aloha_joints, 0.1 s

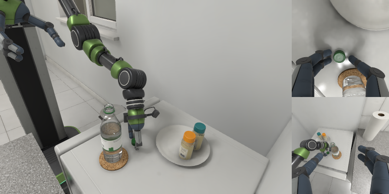R joints -9 26 122 47 -98 91, 638 -39 373, 75 24 -61, 30 -95 0, 88, tips 0 -53 146, 12 52 147, -12 52 147. L joints -3 44 41 22 -50 144, 766 158 16, -1 0 -100, 87 -50 -1, 41, tips 0 29 145, 12 -30 146, -12 -29 146. Torso joints 665. Camera 1099 -139 495, -59 60 -53, 69 72 5
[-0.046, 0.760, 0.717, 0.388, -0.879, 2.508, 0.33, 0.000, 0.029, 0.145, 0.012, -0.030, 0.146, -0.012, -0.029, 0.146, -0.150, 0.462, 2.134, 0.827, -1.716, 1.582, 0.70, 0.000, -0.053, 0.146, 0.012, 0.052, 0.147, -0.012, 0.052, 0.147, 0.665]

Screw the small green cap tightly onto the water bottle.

[-0.046, 0.761, 0.712, 0.389, -0.874, 2.507, 0.34, 0.000, 0.031, 0.146, 0.012, -0.030, 0.147, -0.012, -0.029, 0.147, -0.150, 0.463, 2.132, 0.827, -1.715, 1.582, 0.70, 0.000, -0.053, 0.146, 0.012, 0.051, 0.147, -0.012, 0.051, 0.147, 0.665]
